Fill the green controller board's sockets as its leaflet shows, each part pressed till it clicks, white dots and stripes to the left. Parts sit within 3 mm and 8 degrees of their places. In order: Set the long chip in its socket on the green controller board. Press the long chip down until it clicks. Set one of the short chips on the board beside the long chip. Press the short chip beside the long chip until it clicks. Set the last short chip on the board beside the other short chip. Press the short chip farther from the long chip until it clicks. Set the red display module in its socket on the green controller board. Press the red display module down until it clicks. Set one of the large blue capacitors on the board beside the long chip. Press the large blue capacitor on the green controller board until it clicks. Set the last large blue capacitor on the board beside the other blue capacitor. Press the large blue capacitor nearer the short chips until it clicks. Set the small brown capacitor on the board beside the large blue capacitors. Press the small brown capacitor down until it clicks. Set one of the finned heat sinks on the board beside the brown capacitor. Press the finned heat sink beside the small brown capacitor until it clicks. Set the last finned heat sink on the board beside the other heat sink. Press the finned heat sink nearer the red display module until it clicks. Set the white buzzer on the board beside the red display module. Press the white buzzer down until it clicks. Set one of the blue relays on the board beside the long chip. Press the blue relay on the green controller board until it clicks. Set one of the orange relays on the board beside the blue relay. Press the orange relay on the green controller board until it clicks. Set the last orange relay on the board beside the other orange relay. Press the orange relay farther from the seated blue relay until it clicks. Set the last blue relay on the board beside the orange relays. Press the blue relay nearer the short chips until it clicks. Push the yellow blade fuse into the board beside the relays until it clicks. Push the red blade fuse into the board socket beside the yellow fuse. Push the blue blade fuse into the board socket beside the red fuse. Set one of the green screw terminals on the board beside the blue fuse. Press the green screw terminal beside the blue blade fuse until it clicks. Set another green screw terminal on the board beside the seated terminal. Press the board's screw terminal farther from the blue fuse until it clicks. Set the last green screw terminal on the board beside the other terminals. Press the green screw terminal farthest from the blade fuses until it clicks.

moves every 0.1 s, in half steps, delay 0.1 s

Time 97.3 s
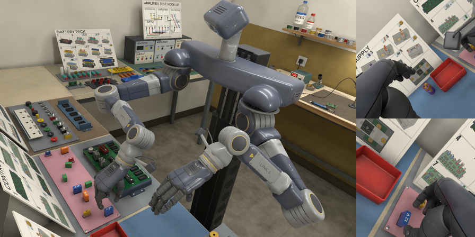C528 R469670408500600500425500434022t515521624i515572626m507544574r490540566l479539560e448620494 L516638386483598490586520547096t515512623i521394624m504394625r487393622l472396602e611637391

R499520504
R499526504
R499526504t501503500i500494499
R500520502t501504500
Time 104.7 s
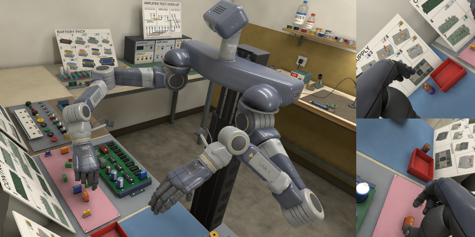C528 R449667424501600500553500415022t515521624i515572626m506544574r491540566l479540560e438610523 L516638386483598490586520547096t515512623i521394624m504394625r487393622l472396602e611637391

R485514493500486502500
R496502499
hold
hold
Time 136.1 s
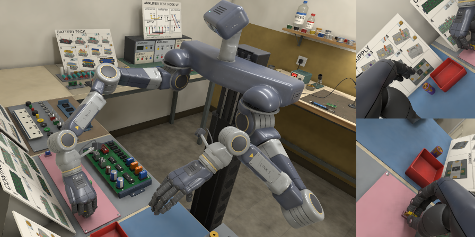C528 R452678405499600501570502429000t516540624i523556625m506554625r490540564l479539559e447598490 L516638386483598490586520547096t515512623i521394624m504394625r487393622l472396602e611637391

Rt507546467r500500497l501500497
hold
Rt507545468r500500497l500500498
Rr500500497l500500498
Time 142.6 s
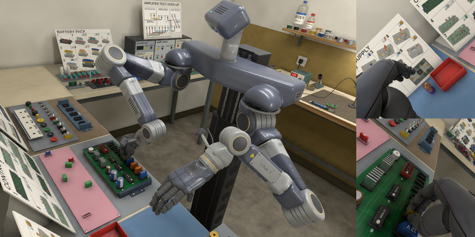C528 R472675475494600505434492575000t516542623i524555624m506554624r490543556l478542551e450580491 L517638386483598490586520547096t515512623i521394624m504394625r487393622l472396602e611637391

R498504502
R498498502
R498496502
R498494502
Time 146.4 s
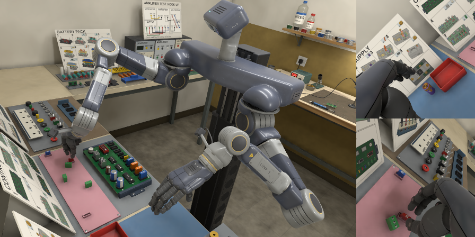C528 R418673468502600499431502573012t515533625i524560625m506560625r490541566l479540559e441581514 L516638386483598490586520547096t515512623i521394624m504394625r487393622l472396602e611637391

R502522502
R502510500
hold
R502500502
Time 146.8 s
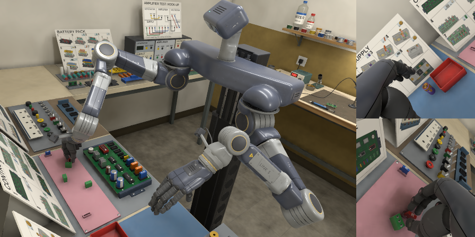C528 R418678468502600499431502573012t515533625i524560625m506560625r490541566l479540559e440584513 L516638386483598490586520547096t515512623i521394624m504394625r487393622l472396602e611637391

Rt500505500i500496500m501496500
Rt500506500i500495500m501495500
Rt500506500i500495500m500495500
Rt500506500i500494500m500495500
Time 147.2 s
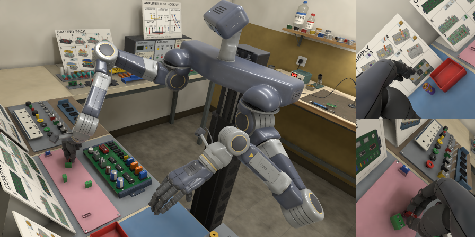C528 R418678468502600499431502573005t515537625i524557626m507557625r490541566l479540559e440584513 L516638386483598490586520547096t515512623i521394624m504394625r487393622l472396602e611637391

Rt501511496i499495498m499495498
Rt504530485i497486493m499487492r500500498l500500498
Rt507546469i495478487m498479485r500500497
Rt508548466i494475486m498476484l501500497
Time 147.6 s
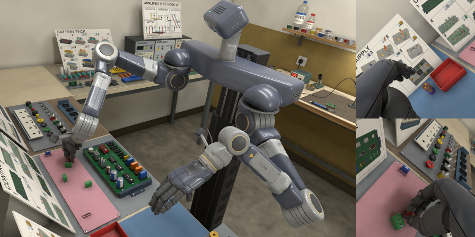C528 R418678468502600499431502573000t516540624i524555625m507554625r490541565l479540558e440584513 L516638386483598490586520547096t515512623i521394624m504394625r487393622l472396602e611637391

Ri494474486r500500497
Rr500500497l501501498
Rl500500498
Rt507545468r500500497l500500498
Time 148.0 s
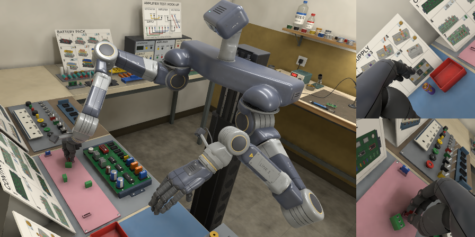C528 R418678468502600499431502573000t516542623i524555625m506555625r490540561l479540555e440584513 L516638386483598490586520547096t515512623i521394624m504394625r487393622l472396602e611637391

hold
R502496500i494473485r500501497l500501498
R504476501
R514456503500500502500
R543446511501500504500r500501498l500501498
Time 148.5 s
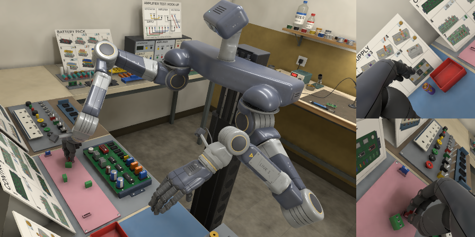C528 R418677468502600499431502573000t515542623i524555625m506555625r490541559l479540553e440583514 L516638386483598490586520547096t515512623i521394624m504394625r487393622l472396602e611637391

R576448518503502505500
R599460523505502505500
R611476526505502505500r499501499
R617490527507502508500
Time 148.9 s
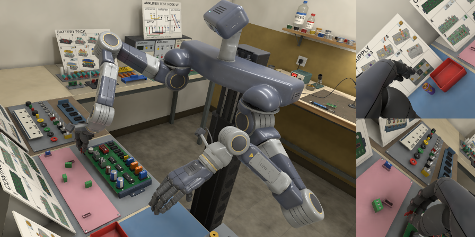C528 R433666471498600501432498573000t515542623i523555625m506555625r490542556l478542551e443574515 L516638386483598490586520547096t515512623i521394624m504394625r487393622l472396602e611637391

R617500527507502508500
R611510526505502505500
R601520524505504505500
R576530516
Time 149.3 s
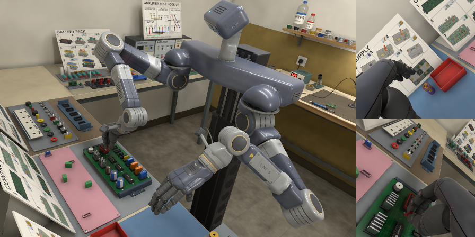C528 R454665476493600504433492573000t515542623i523555625m506555625r489542556l478542551e446574506 L516638386483598490586520547096t515512623i521394624m504394625r487393622l472396602e611637391

R547534512503500503500
R521522507502500500500
hold
hold
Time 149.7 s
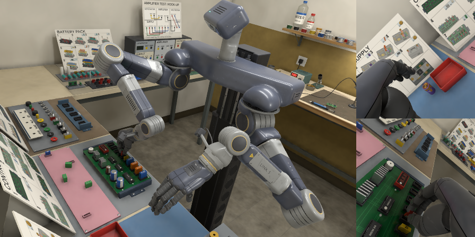C528 R469671479490599507434488574000t515542623i523555625m506555625r489542556l478542551e448580496 L516638385483598490586520547096t515512623i521394624m504394625r487393622l472396602e611637391

hold
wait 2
R500500502
hold
hold
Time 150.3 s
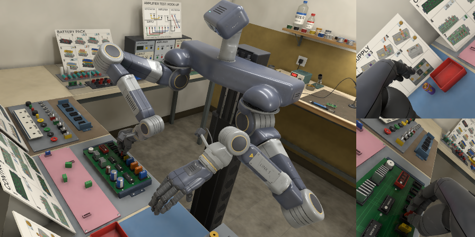C528 R468671479490599507434488574000t515542623i523555625m506555625r489542556l478542551e447580496 L516638386483598490586520547096t515512623i521394624m504394625r487393622l472396602e611637391

R499504504500500498500
R499508504499498496500t506544469r500501500
R500506502
R500504502
R502502502
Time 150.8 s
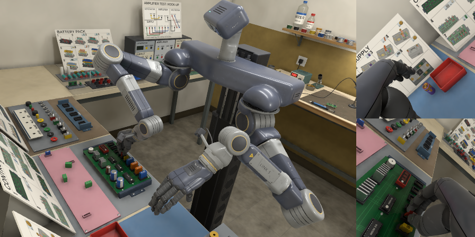C528 R468672479492599507433490574000t515542623i523555625m506555625r490543556l478542551e447581497 L516638386483598490586520547096t515512623i521394624m504394625r487393622l472396602e611637391

R503504503
R502506502
R500506502
R500508502
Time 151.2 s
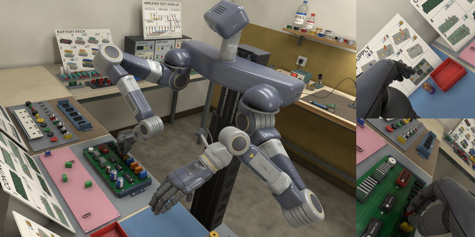C528 R468673479492599507433490574000t515542623i523555625m506555625r490543556l478542551e447581496 L516638386483598490586520547096t515512623i521394624m504394625r487393622l472396602e611637391

R499510504
hold
hold
hold
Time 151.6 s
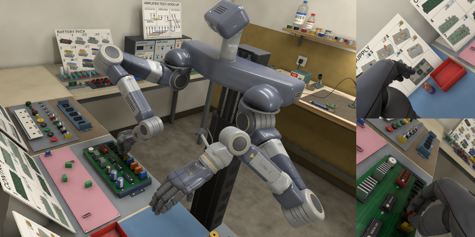C528 R468673479492599507433489574000t515542623i523555625m506555625r490543556l478542551e447581496 L516638385483598490586520547096t515512623i521394624m504394625r487393622l472396602e611637391

R499514504
R501518504
R501524504
R501528504t509545467i494475486
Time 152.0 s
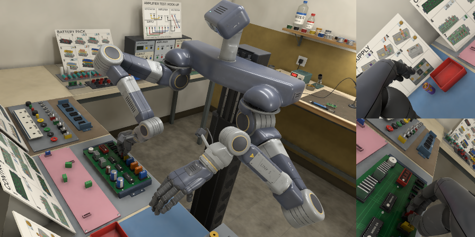C528 R468674479491599507433489574000t515542623i523555625m506555625r490543556l478542551e447582496 L517638386483598490586520547096t515512623i521394624m504394625r487393622l472396602e611637391

R499526504
R501524504
R499518504
R499512504
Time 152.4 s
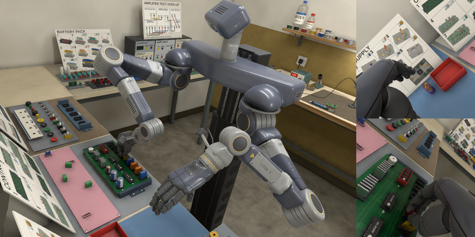C528 R469675479491599507433489573000t515542623i524555625m506554624r490543556l478542551e447583496 L517638386483598490586520547096t515512623i521394624m504394625r487393622l472396602e611637391

R500504502
R500498502
R500496502
R500494502
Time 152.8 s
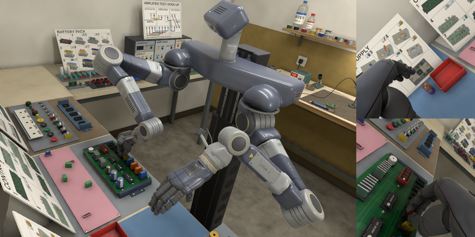C528 R469674479492599507433490574000t515541623i524555625m506554625r490543556l478542551e447582496 L516638386483598491586519547096t515512623i521394624m504394625r487393622l472396602e611637391

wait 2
R499496504t503526487i496487494m499487493
R497498503t500501500i500499500m500499500
R497496505t500499500i500502500m500501500
R496492507t501498500i501503500m501503500
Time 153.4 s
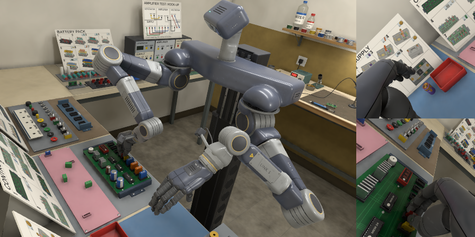C528 R468674479492599507433490574001t515539624i524555625m505555625r490543556l478542551e447582496 L516638385483598490586520547096t515512623i521394624m504394625r487393622l472396602e611637391

R496486507t501498499i500504499m500504499
R493480505i500503500
R475474503m500502500
R453472500498500498500t500502499
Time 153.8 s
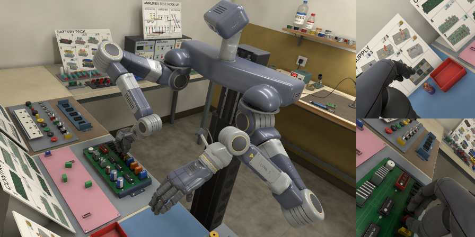C528 R466671480492599507433490574009t516535624i524559625m505559624r490543556l478542551e446579498 L516638385483598490586520547096t515512623i521394624m504394625r487393622l472396602e611637391

R423480498497500497500t500499500r500499502l500499501
R397490494497500497500t499498501m501501501r500498506l501498505
R385494494497498495500i500501500r500499504l500499504
R383496494495498495500t500498501r501497504l500499503e480518567
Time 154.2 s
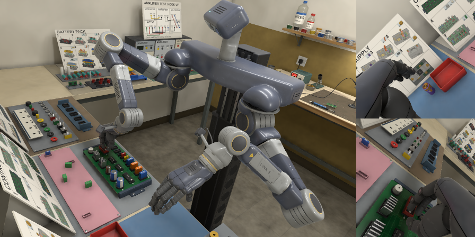C528 R448667479494600505433493574010t515535624i524559625m506560625r490542560l478540554e444574510 L516638386483598490586520547096t515512623i521394624m504394625r487393622l472396602e611637391

R385498494r500498504l501498503e480528557
R384500496497500497500l501498503
R385502494495498497500r500500502
R385504492495498497500r500500502l500500502
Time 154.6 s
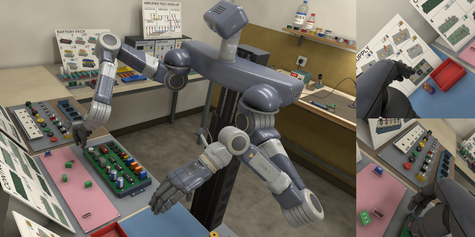C528 R422667477498600502432497573012t515533624i524560625m506560626r490539564l479538557e441577521 L516638386483598490586520547096t515512623i521394624m504394625r487393622l472396602e611637391

R387506492497500497500r500501502
R395508492497500497500
R416514492496498499500l500501501
R440516495496498499500
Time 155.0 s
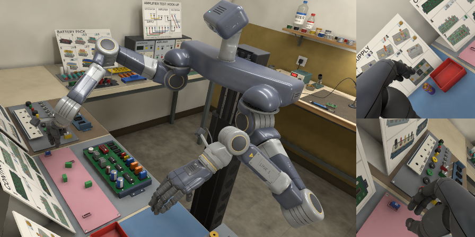C528 R401668475501600500432501573012t515533624i524560625m506560626r490540566l478538559e439582522 L516638386483598490586520547096t515512623i521394624m504394625r487393622l472396602e611637391

R470510498
R492504498
hold
hold
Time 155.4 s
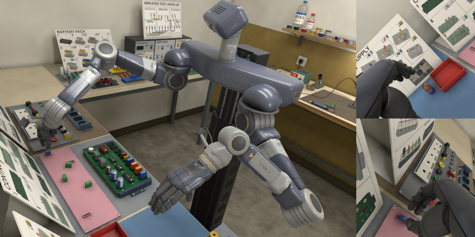C528 R392671474502600499431502573012t515533624i524560625m506560626r490540566l478539560e439585521 L516638386483598490586520547096t515512623i521394624m504394625r487393622l472396602e611637391

hold
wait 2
R504498501
hold
hold
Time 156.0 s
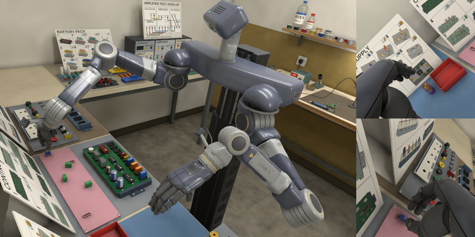C528 R392671474502600499431502573012t515533624i524560625m506560626r490540566l478539560e439585521 L516638386483598490586520547096t515512623i521394624m504394625r487393622l472396602e611637391

hold
R502512500
R502524500500502500500
R502530502
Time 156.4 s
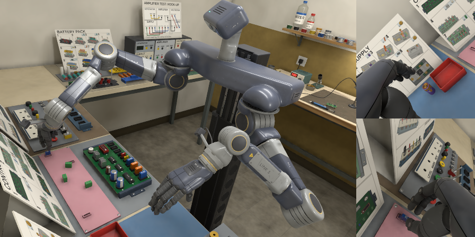C528 R393672474502600499432502573012t515533624i524560625m506560626r490540566l478539560e439586521 L516638386483598490586520547096t515512623i521394624m504394625r487393622l472396602e611637391

R502530500
R502522500
R502512502
hold
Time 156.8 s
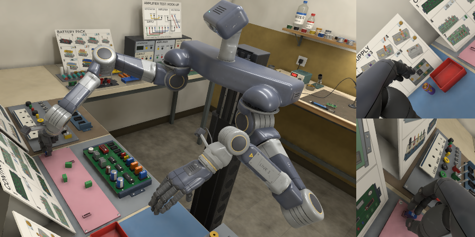C528 R393678474502600499432502573012t515533624i524560625m506560626r490540566l478539560e438590519 L516638386483598490586520547096t515512623i521394624m504394625r487393622l472396602e611637391

hold
Rt500504500i500497500m500495500
Rt500505500i500496500
Ri500496500m500494500
Rt500505500i500495500m500494500
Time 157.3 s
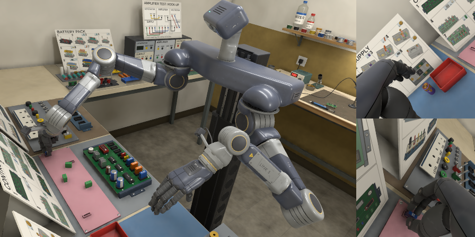C528 R393678474502600499432502573007t515536624i524558625m506557626r490540566l478539560e438590519 L516638386483598490586520547096t515512623i521394624m504394625r487393622l472396602e611637391

Rt499500500i499495500m500499499
Rt501510496i499496498m499495497r500500499
Rt503531485i497488494m498486491r500500497l501500498
Rt507546471i495480489m498478486
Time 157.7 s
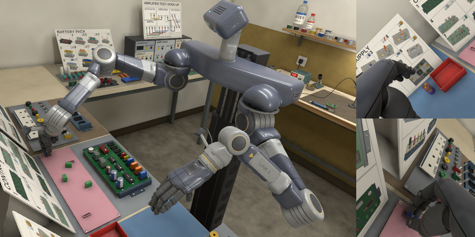C528 R393678474502600499432502573003t515536625i524555626m506555625r490540566l478539560e438590519 L516638386483598490586520547096t515512623i521394624m504394625r487393622l472396602e611637391

Rt508548467i494476487m499475484r500500497l501501497
Rt506541471i493471484m501484490r500500497
Rt506528481i491468482m499492496l501500498
Rt508530477i492472486m499492495r500500497l500500498
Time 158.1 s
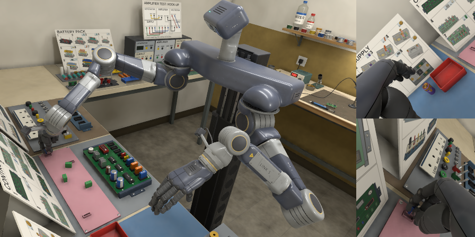C528 R393678474502600499432502573000t514555617i526557626m505539616r490540562l479540557e438590519 L516638386483598490586520547096t515512623i521394624m504394625r487393622l472396602e611637391

Rl500500498
Ri492474486m499492495
Rt506520486i494480490m500499499r500501500l501500500
Rt503498500i496492496m501512505r500500502l501499502
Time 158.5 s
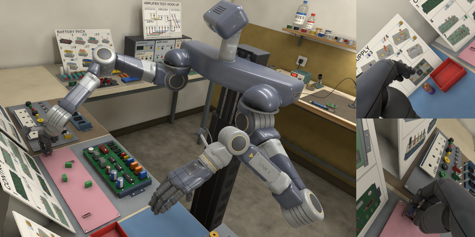C528 R393678474502600499432502573000t514555618i526557626m505539617r490540560l479540554e438590519 L516638386483598490586520547096t515512623i521394624m504394625r487393622l472396602e611637391

Rt501481506i499502499m501521508r500501505l501498503
Rt501477507i500500499m501521509
Rt500474507m501520509l500500502
Rt498487503m501514505r500500502l500500501
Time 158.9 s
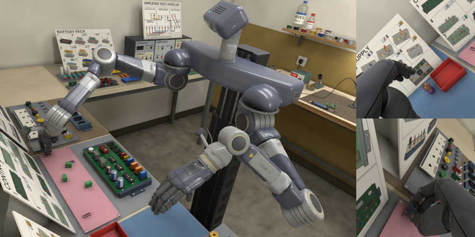C528 R393678474502600499432502573000t517549620i525563626m505545619r490541563l479538557e438590519 L516638386483598490586520547096t515512623i521394624m504394625r487393622l472396602e611637391

Rt500498500l500500501
Rm501505502r500499501l500500501
R502490500t500503500m501502501
R502480500i499498500l500501501
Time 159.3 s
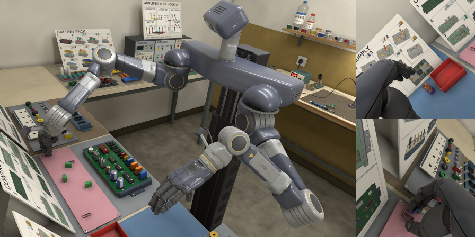C528 R393678474502600499432502573016t515532624i524561625m506564626r490541566l479538558e438590519 L516638386483598490586520547096t515512623i521394624m504394625r487393622l472396602e611637391

R502464502m500499500
R502456502m500498499
R502468500m500497499
Rm500497499
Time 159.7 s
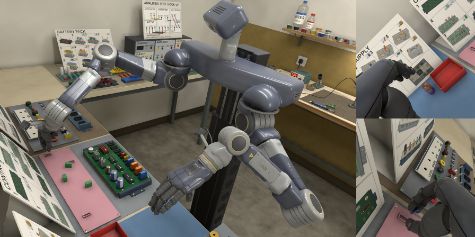C528 R393672474502600499432502573014t515533625i523560625m507564627r490540566l479539559e439586520 L516638386483598490586520547096t515512623i521394624m504394625r487393622l472396602e611637391

R502498502m500497499
Ri500501500
Rm500498499
Ri500502500m500498499
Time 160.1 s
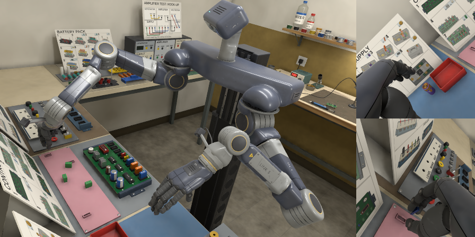C528 R393670474502600499432502573012t515533625i523559625m507562626r490540566l479539559e439585521 L516638386483598490586520547096t515512623i521394624m504394625r487393622l472396602e611637391

hold
Ri500502500m500498499
hold
Rm500498499
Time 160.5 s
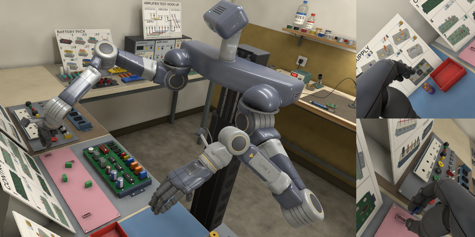C528 R393670474502600499432502573012t515533625i523559625m506561625r490540566l479539559e439585521 L516638386483598490586520547096t515512623i521394624m504394625r487393622l472396602e611637391

Ri500502501
Ri500503501m500498499
hold
hold
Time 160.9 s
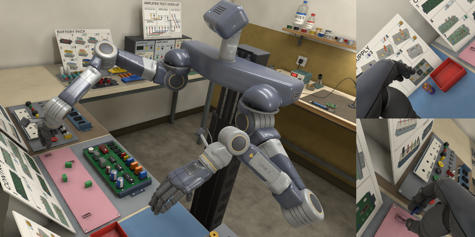C528 R393670474502600499432502573013t515533625i523560625m506561625r490540566l479539559e439585521 L516638386483598490586520547096t515512623i521394624m504394625r487393622l472396602e611637391

hold
Rm500498500
R502492500i501501501
R502484500
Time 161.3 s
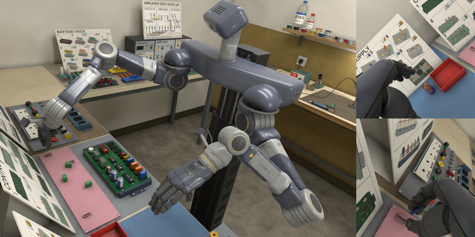C528 R393670474502600499432502573013t515533625i523561625m506561625r490540566l479539559e439585521 L516638386483598490586520547096t515512623i521394624m504394625r487393622l472396602e611637391

hold
R502496502i500501500
hold
Ri500500499
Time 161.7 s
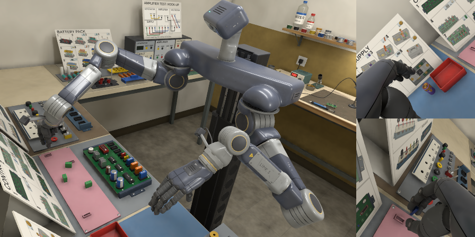C528 R393668474502600499432502573013t515533625i524561626m506560625r490540566l479539559e439584521 L516638386483598490586520547096t515512623i521394624m504394625r487393622l472396602e611637391

Rm500501500
Rt499495501i499506502m500498498
Rt499482502i499520503m499488486
Rt500466501i495535501m499483469
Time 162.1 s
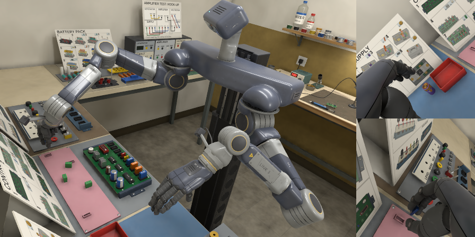C528 R393668474502600499432502573014t515533625i524562626m506560625r490540566l479539559e439584521 L516638386483598490586520547096t515512623i521394624m504394625r487393622l472396602e611637391

Rt501461498i495536497m500488459
Rt501471496i494526495m501496464
Ri494512496m501501481
Ri496504498m501500492
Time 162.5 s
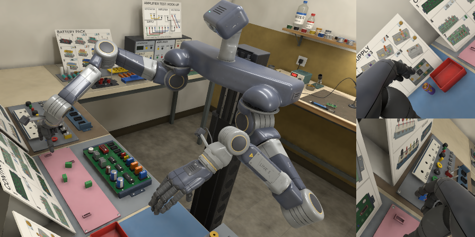C528 R393668474502600499432502573058t515498626i520598626m505543588r490540566l479539559e439584521 L516638386483598490586520547096t515512623i521394624m504394625r487393622l472396602e611637391

hold
Rm500499499
R502492502500506502500t500507501i500485502
R503482507500518502500t500511501i500481502
